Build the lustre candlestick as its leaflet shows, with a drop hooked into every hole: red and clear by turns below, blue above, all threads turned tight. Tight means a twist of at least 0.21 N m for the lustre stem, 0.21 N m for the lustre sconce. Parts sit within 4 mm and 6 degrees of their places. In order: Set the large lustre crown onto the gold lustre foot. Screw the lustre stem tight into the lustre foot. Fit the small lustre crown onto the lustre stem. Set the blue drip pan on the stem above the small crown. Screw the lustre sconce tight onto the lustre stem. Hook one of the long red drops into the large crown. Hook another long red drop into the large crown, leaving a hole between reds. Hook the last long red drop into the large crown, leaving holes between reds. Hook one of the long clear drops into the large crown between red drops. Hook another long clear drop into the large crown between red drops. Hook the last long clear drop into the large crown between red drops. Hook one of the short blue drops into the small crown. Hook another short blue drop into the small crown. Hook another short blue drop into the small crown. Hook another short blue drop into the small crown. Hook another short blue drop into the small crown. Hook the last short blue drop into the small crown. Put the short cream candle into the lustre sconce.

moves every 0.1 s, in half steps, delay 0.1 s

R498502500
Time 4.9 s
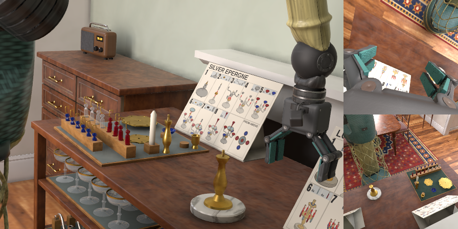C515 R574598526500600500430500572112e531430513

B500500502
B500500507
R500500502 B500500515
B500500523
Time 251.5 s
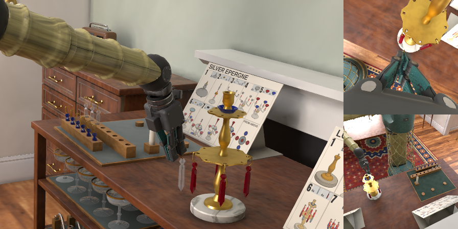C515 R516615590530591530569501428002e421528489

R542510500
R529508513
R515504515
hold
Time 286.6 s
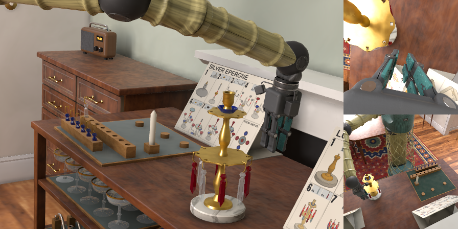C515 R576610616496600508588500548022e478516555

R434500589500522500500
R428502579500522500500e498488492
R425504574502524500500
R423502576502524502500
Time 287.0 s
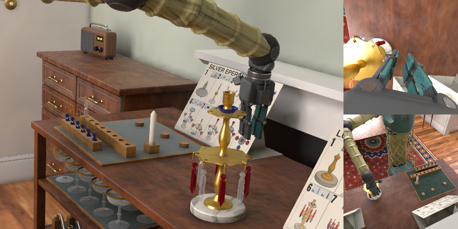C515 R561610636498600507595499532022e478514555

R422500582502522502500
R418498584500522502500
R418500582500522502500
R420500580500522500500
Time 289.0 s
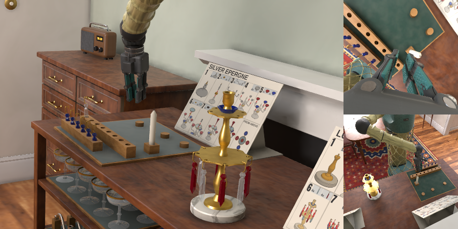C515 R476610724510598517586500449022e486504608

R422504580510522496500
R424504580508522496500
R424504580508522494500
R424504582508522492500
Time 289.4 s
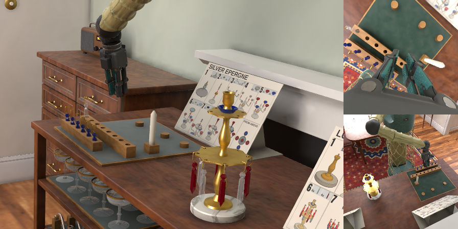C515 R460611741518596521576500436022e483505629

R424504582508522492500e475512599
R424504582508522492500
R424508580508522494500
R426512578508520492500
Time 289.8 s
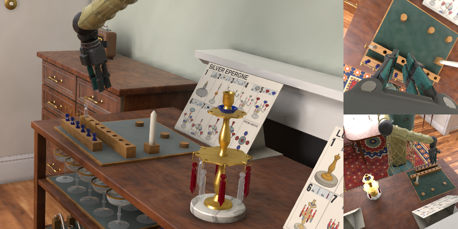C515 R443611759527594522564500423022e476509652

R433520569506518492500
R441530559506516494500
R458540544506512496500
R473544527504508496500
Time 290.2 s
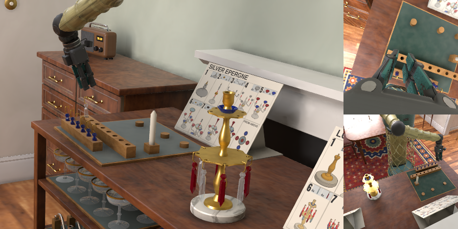C515 R429616774535591522553500415022e467515670

R487536513
R494524504
R498512500500500500500
hold
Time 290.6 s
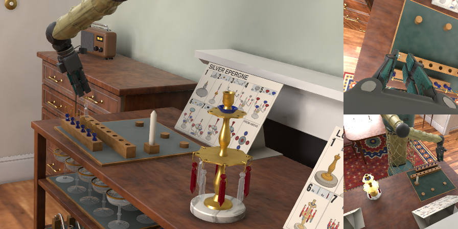C515 R427623777536591522551500414022e465519674

hold
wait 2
R502502500
hold
hold
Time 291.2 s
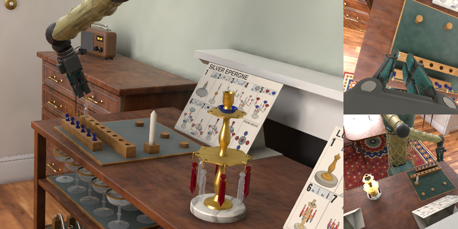C515 R427623777536591522551500414022e465519674

hold
R494518498
R490532498
R492534498
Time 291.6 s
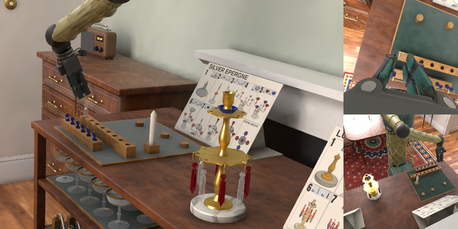C515 R426626776536591521551500414022e464521675

R496528500
R496518498
hold
hold
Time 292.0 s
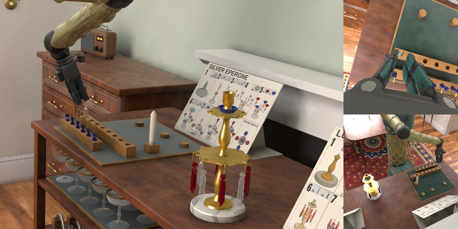C515 R425630776536591522551500414022e464524675

R500502500500500500478
hold
hold
hold
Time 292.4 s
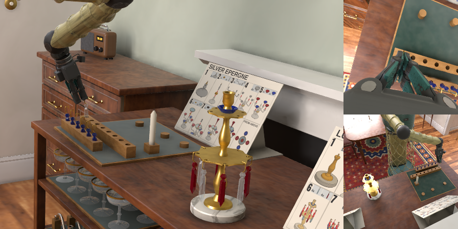C515 R425630776536591522551500414002e464524675

hold
hold
R500492500
R500478500
R500456500
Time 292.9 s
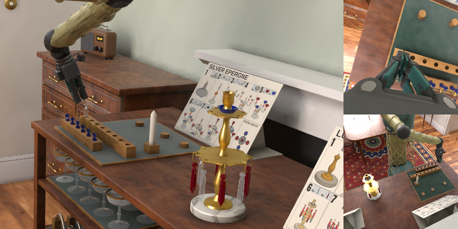C515 R425627776536591522551500414002e464522675

R500438500500502500500
R504416498
R506406494498504500500
R516402489498508502500
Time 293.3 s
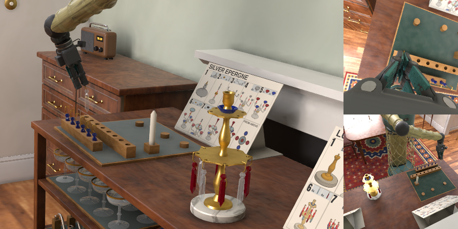C515 R426610775537591521550500413002e466511672

R523406481498514504500
R537414468496522506500
R550428456494530508500
R564444447496536510500e529474437
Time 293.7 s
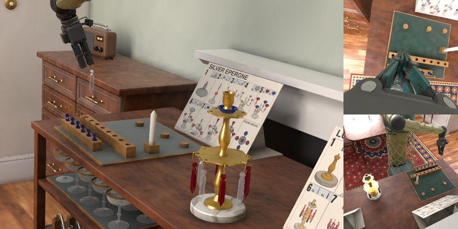C515 R433591769535593514536500407002e470500663

R571460441497542512500
R579476432497546514500
R581488430497548514500
R583496430499548512500
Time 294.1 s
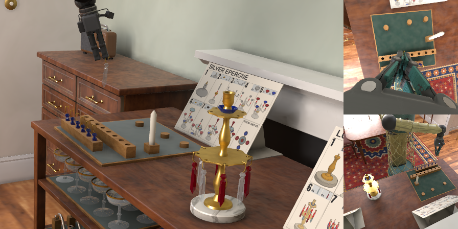C515 R450584755528596502503501400002e477498646

R583500430499548512500e528508421
R583502428500548510500e526510419
R583502428500548508500e520504421
R583502430500546506500e516502423
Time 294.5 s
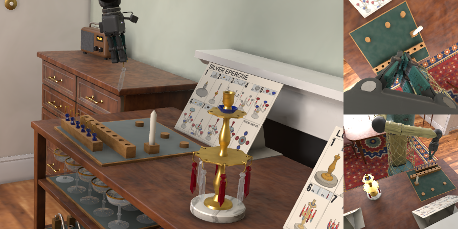C515 R468584739519598494467500406002e483501629

R581502432500546504500e515502425
R581502432500546502500
R583502432500544502500
R583504432500544500500
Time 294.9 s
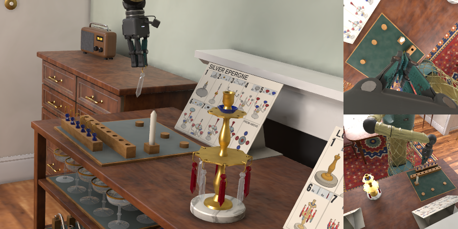C515 R486584724513599489437500422002e485502613

R581502432500544500500
R581502432500544498500e503504440
R581502432500544498500
R583504432498544500500
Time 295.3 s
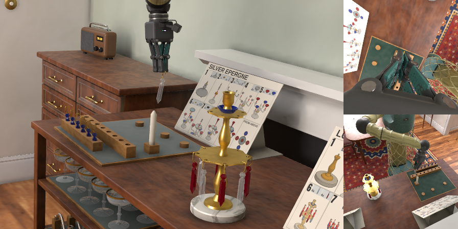C515 R504584708509599486415500448002e486503600

R583502432498544500500
R581504432498544498500
R581502430498542498500e498504460
R579502430496542498500e499506468
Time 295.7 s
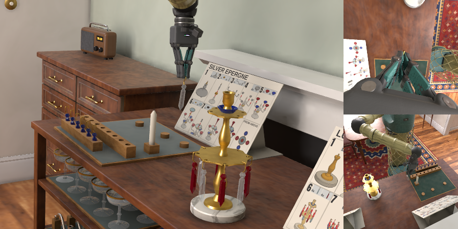C515 R522585693503598482402500479002e486504591

R581504430494542498500e499504476
R581506432492542498500
R579506430490542498500
R577504430490542498500
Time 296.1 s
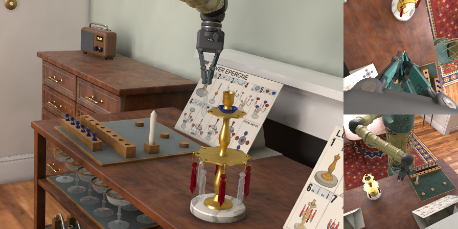C515 R540585677497597477401499511002e485506587

R577504428488540501500
R579506430488540503500
R579506430486540503500
R577508430486540505500e503522530
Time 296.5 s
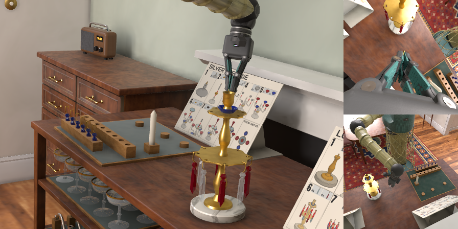C515 R557586661486595472409499541002e486508591

R573512431488538505500
R561526429490536504500
R547538432490532502500
R525556437492524502500
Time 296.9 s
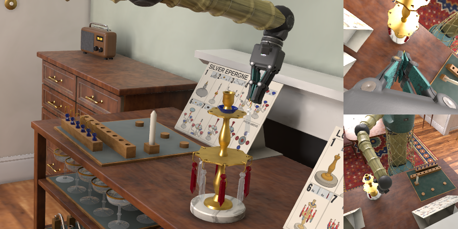C515 R571591645474592471424499565002e487516598

R503570446494516502500
R484580453496508500500
R474582459498504500500
R472572467
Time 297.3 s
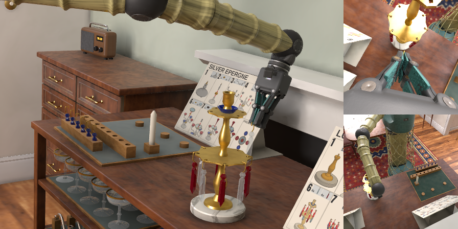C515 R569608634470591470430500571002e486524593

R475558477
R481538487
R488522493
R496508496
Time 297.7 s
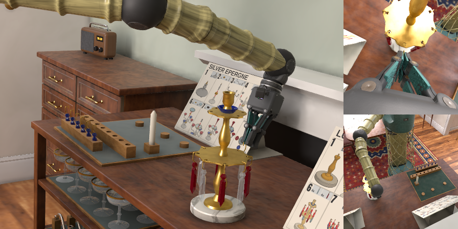C515 R565617630470591470430500571002e486527588

hold
hold
hold
R498500502
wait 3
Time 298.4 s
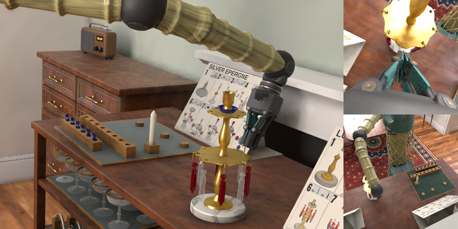C515 R565617630470591470430500572002e486527587

hold
hold
R498500502e500482502
hold
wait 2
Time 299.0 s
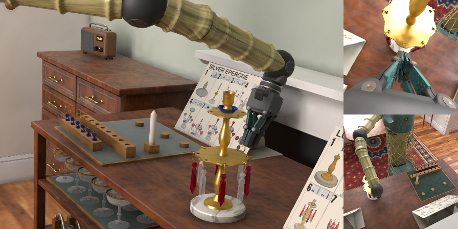C515 R565617631470591470430500571002e486526588

hold
R494502496e500474500
R488502491e502452498
R485500487e500452492
R483504485e499464488
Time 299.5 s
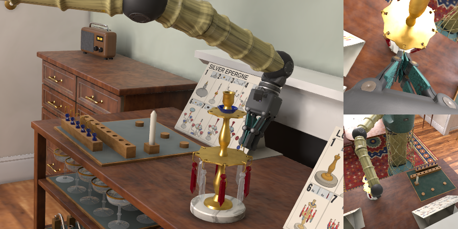C515 R564618629470591470430500571002e486519588

R490508490e500480492
R498512496e500496498
R500510500e500498500
hold
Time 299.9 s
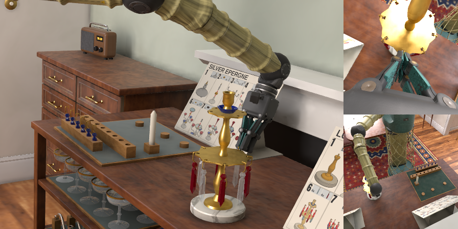C515 R562619627470591470430500572002e486518587

hold
hold
R498502500500500500516
hold
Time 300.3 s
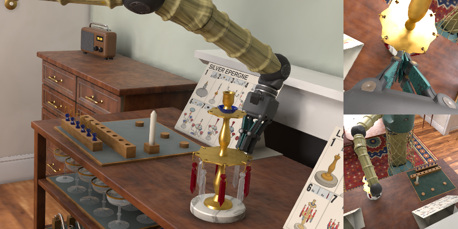C515 R562619627470591470430500571002e486518587

hold
hold
hold
hold
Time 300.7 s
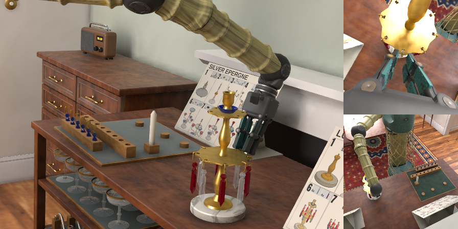C515 R562619627470591470430500571022e486518588

hold
hold
hold
hold
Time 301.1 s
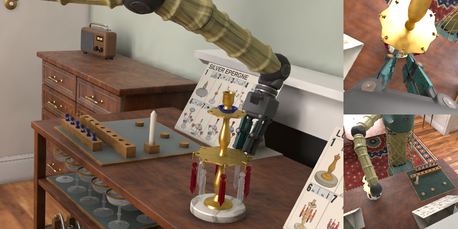C515 R562619627470591470430500571022e486518588

hold
R504498506
R511492514
R513482529500494500500
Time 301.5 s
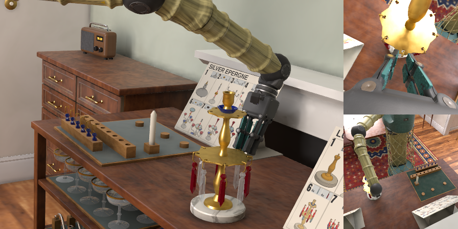C515 R563619628470591470430500571022e486518589

R508476542500488500500
R492478552502478498500
R473482555502468498500
R450488554500458500500
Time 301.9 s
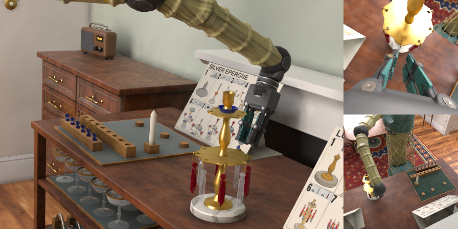C515 R563614637474591468422500562022e486514594

R434496551500452500500
R426502549502450500500
R422504548502450500500
R422506546502450500500
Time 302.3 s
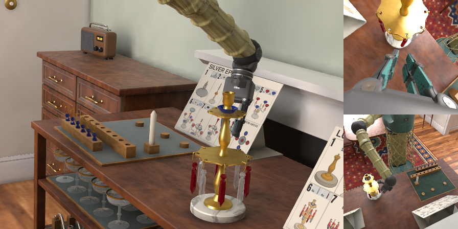C515 R549613648488591461405500530022e486505591

R424504546502450500500
R424504546502450502500
R422506548502452502500e496478494
R422506548502452502500
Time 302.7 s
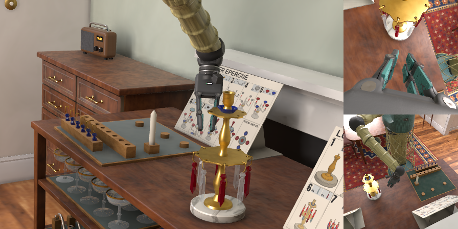C515 R532614658504592460400501492022e485499590

R422506546502450502500
R422506546502450502500
R422506548502450502500
R422504548502450502500
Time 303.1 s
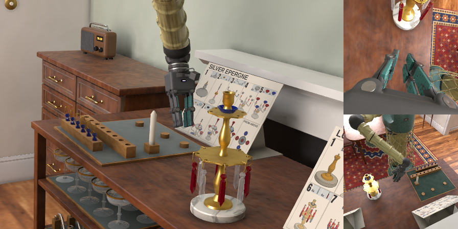C515 R515616669518592465411500455022e484495592

R422506548502450502500
R422508548500450502500
R422506548500450502500e499490522
R422506550502450502500
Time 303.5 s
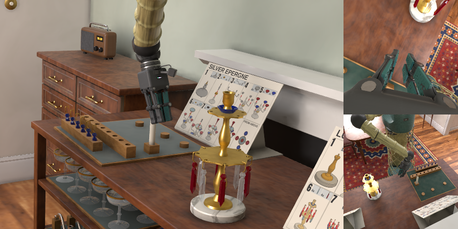C515 R498616679529592475434500425022e484493598

R422506548502450502500
R422506546502450502500
R422506548500450502500
R422506548500450502500
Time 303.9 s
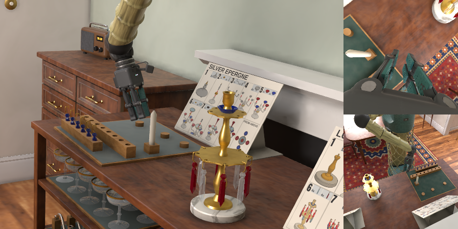C515 R481617690535593488468500405022e484492606

R422506548500450504500
R422506548500450504500
R422508546502450502500
R422510548502450502500
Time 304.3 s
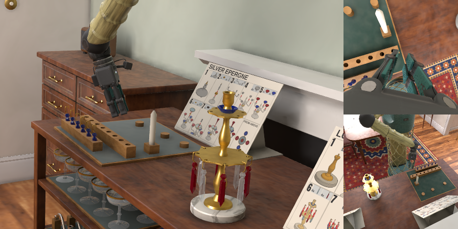C515 R464618700536593502506500400022e483491616

R424514546500452502500
R430524541500456502500
R440536537500462502500
R455542526500472502500
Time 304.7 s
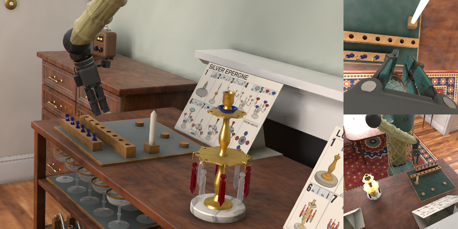C515 R448622710532594514540500408022e482493628

R471542517500482502500
R484536509500490502500
R494524502
R498512500
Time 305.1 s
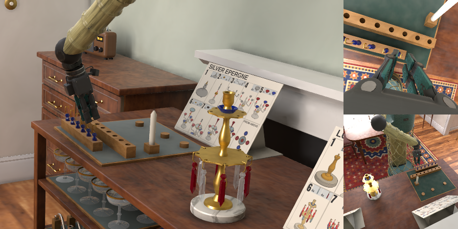C515 R443630713530594517551500414022e482499632

hold
hold
hold
R496516496500498500500
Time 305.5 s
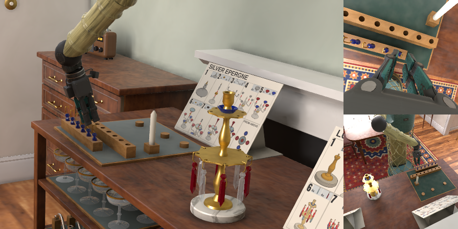C515 R443631713529594517551500414022e482499632

R492530494
R494532496500498500500
R496526498
R498516498
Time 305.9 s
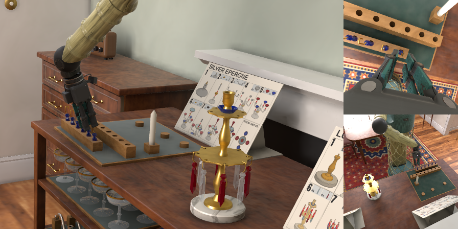C515 R442637713529594517552500414022e482504633

hold
R500502500
R500502500500500500478
hold
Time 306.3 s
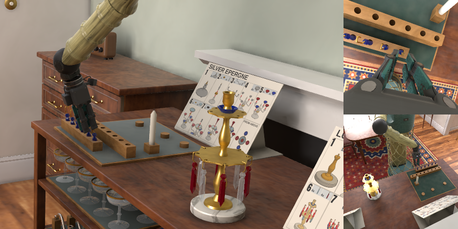C515 R442637712529594518552500414020e482504633

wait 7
R500504500
hold
hold
R500494500
